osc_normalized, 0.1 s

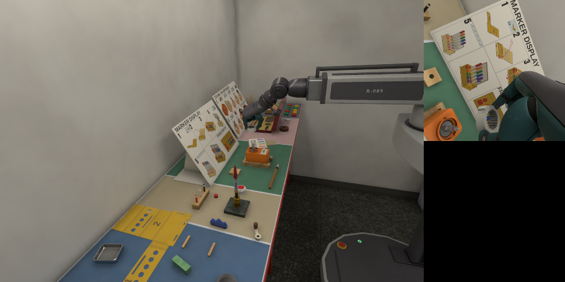R 677 -75 997, 7 -37 -93, 99 15 2, 16, tips 14 20 122, 15 69 123, 7 32 70, -8 28 65, -17 31 57. Base. Camera 506 901 1413, 32 -84 -43, -95 -31 -9

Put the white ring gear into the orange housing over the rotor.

[-0.006, -0.020, -0.030, 0.000, 0.000, 0.000, 0.97, 0.000, 0.000, 0.000, 0.000, 0.000, 0.000, 0.000, 0.000, 0.000, 0.000, 0.000, 0.000, 0.000, 0.000, 0.000, 0.000, 0.000, 0.000]
